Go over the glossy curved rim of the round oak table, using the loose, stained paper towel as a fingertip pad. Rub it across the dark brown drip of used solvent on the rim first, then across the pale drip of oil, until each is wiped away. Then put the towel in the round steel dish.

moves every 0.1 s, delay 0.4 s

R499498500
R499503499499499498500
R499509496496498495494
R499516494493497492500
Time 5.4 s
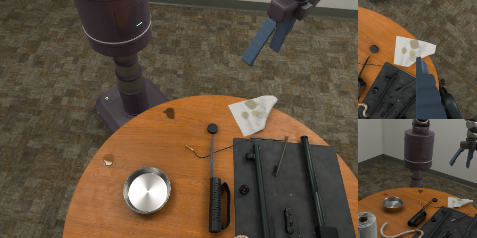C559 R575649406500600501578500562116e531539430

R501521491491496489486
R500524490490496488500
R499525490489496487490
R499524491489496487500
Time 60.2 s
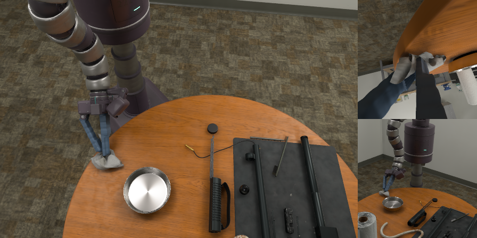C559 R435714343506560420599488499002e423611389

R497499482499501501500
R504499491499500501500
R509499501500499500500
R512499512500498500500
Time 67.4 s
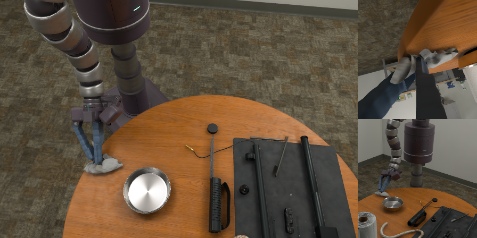C559 R431714335505559420599487496002e421610387

R499500523501500500500
R506500526501498500500
R514500528501496500500
R518500529501496500500
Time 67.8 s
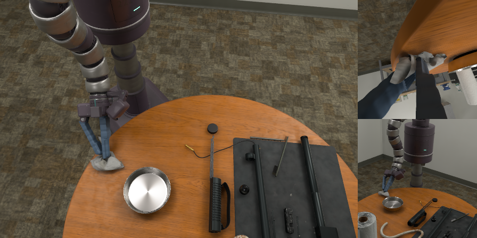C559 R436714341507560420599488499002e424610388

R519500529501496499500
R520500527501495499500
R518500525501495500500
R514500520501496500500
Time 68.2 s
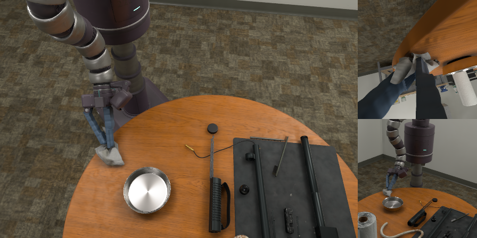C559 R439714351509561422599488502002e422612392

R510500513500497499500
R505500506500498499500
hold
hold
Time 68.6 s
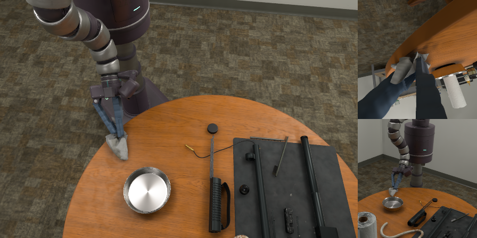C559 R447714362514562423599488508002e424615395

R501488500500499501500
R502477498
R503465492498499501500
R505459487497498501500
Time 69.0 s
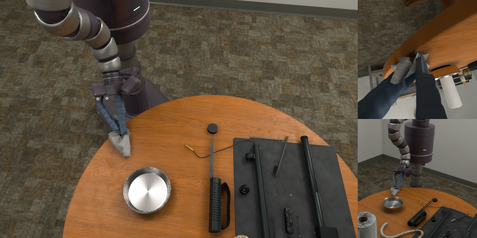C559 R449714364516562423599488510002e423616396

R509458479497498502500
R512462474497498502500e510463489
R516467470497498502500e513464489
R517473466497497502500
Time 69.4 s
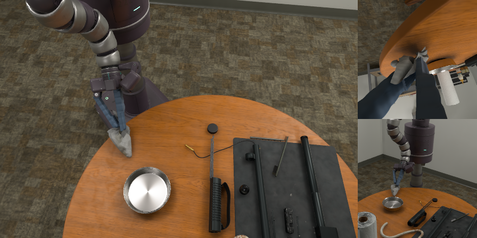C559 R450704362516562423599490512002e423608395

R518479463497497502500
R520483461498498502500
R521488460498499502500
R520492460498499502500
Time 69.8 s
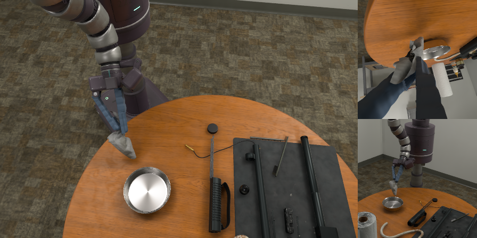C559 R456689349516560422599493515002e427591390

R520495461498498503500
R520497461498498503500
R517498468
R513499475
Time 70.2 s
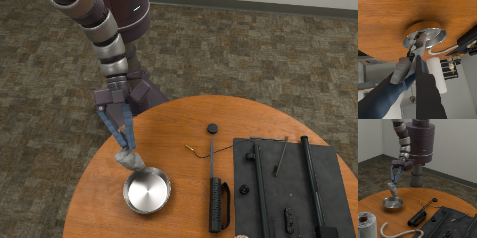C559 R464684331517558420598496519002e438581384

R509500482
R506500489
R502499495
R501498499
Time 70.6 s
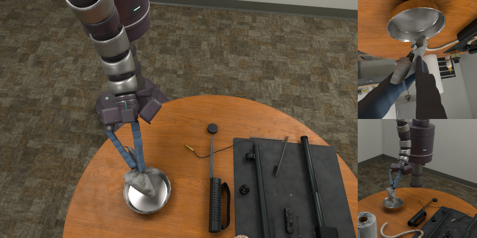C559 R473683315518556419598499521002e450580380

hold
hold
hold
R500506501
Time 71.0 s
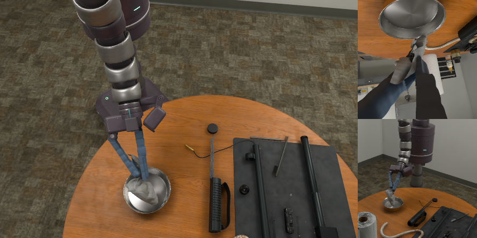C559 R475684310517557419598499521002e455580379

R500515501
R501523500
R501528500
R501532500
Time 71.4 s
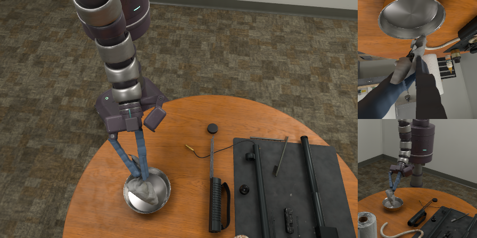C559 R475684310517557419598500521002e455580379

R503529497
R503526498
R503518497
R502513499
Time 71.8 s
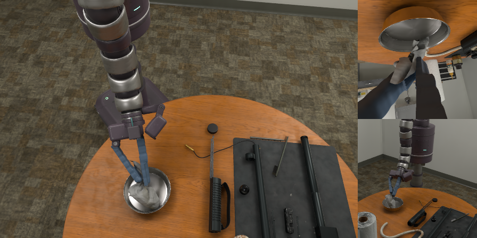C559 R475696309518557419598499521002e458590378

R502508500
R501502499
hold
hold
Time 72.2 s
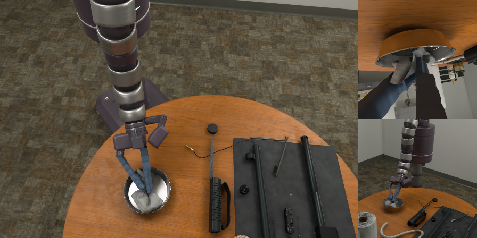C559 R476707308518557420598500521002e463602379

hold
hold
R500498501500500500518
hold
